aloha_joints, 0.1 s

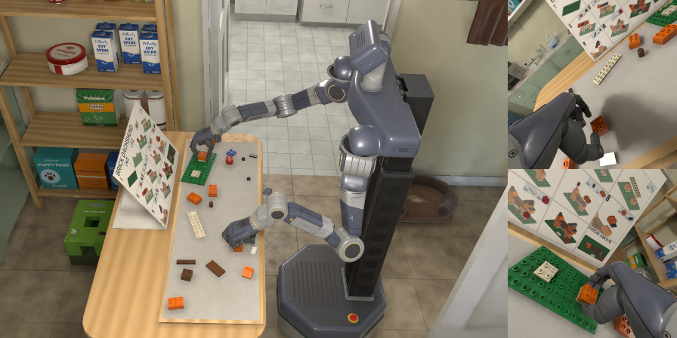R joints 29 52 -66 81 19 -78 50, 606 -154 898, 1 0 -100, 98 -20 1, 26, tips 15 26 124, 24 66 125, 6 67 125, -10 43 56, -22 41 51. L joints 79 23 -66 114 26 -84 -2, 445 305 901, 1 0 -100, -100 1 -1, 18, tips 17 -24 106, 17 -70 108, 7 -43 74, -10 -40 66, -21 -39 60. Torso joints 593. Base. Camera 439 1408 2253, -2 -74 -67, -100 -1 4
[1.387, 0.405, -1.150, 1.992, 0.462, -1.467, -0.032, 0.19, 0.017, -0.024, 0.106, 0.017, -0.070, 0.108, 0.007, -0.043, 0.074, -0.010, -0.040, 0.066, -0.021, -0.039, 0.060, 0.509, 0.909, -1.149, 1.419, 0.336, -1.369, 0.867, 0.27, 0.015, 0.026, 0.124, 0.024, 0.066, 0.125, 0.006, 0.067, 0.125, -0.010, 0.043, 0.056, -0.022, 0.041, 0.051, 0.593, 0.000, 0.000, 0.000]

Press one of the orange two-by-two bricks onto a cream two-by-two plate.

[1.377, 0.413, -1.147, 1.986, 0.464, -1.465, -0.025, 0.19, 0.016, -0.024, 0.106, 0.017, -0.070, 0.108, 0.007, -0.044, 0.073, -0.010, -0.040, 0.066, -0.021, -0.039, 0.060, 0.508, 0.895, -1.157, 1.398, 0.331, -1.347, 0.865, 0.11, 0.018, 0.054, 0.115, 0.022, 0.052, 0.122, 0.005, 0.053, 0.120, -0.011, 0.042, 0.056, -0.021, 0.041, 0.052, 0.593, 0.000, 0.000, 0.000]
